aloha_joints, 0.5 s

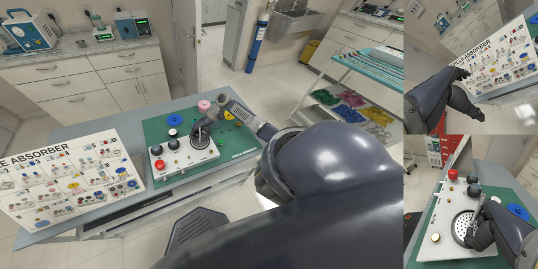R joints 65 52 -78 79 93 -85 -44, 426 -219 51, -37 21 -91, 50 87 0, 6, tips 17 32 106, 18 61 108, 6 44 66, -10 41 59, -21 40 54. L joints -91 -67 146 124 83 -114 16, 319 370 309, 0 0 -100, -100 0 0, 96, tips 15 12 123, 21 -106 124, 4 -106 125, -13 -107 122, -28 -104 102. Torso joints 558. Base. Head -30 54. Camera 96 -37 630, 51 -30 -81, -50 -86 0
[-1.583, -1.162, 2.545, 2.168, 1.442, -1.985, 0.278, 1.00, 0.015, 0.012, 0.123, 0.021, -0.106, 0.124, 0.004, -0.106, 0.125, -0.013, -0.107, 0.122, -0.028, -0.104, 0.102, 1.131, 0.900, -1.360, 1.372, 1.626, -1.484, -0.769, 0.06, 0.017, 0.032, 0.106, 0.018, 0.061, 0.108, 0.006, 0.044, 0.066, -0.010, 0.041, 0.059, -0.021, 0.040, 0.054, 0.558, 0.000, 0.000, 0.000, -0.528, 0.941]

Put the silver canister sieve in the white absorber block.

[-1.583, -1.162, 2.545, 2.168, 1.442, -1.985, 0.278, 1.00, 0.015, 0.012, 0.123, 0.021, -0.106, 0.124, 0.004, -0.106, 0.125, -0.013, -0.107, 0.122, -0.028, -0.104, 0.102, 1.132, 0.907, -1.354, 1.379, 1.631, -1.492, -0.761, 0.16, 0.017, 0.025, 0.106, 0.017, 0.068, 0.108, 0.006, 0.044, 0.068, -0.010, 0.041, 0.061, -0.021, 0.040, 0.055, 0.558, 0.000, 0.000, 0.000, -0.528, 0.941]
